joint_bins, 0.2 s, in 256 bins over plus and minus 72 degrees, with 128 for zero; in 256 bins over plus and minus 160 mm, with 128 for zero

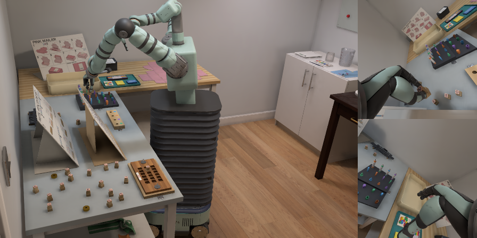R joints 77 121 -67 129 -106 59 -160, 402 -397 303, 0 0 -100, 100 0 0, 81, tips 13 -10 103, 18 89 104, 3 90 105. L joints 136 45 -146 109 33 1 101, 512 102 212, 1 -1 -100, -71 70 -2, 3, tips 13 -28 104, 13 -51 105, 6 -37 56. Torso joints 250. Base. Camera 128 1964 970, -5 -90 -44, -100 4 5

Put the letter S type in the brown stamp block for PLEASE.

128 128 128 129 127 128 129 255 128 128 128 128 128 128 128 128 128 127 136 130 129 87 134 155 0 128 128 128 128 128 128 128 128 128 129 128 128 128
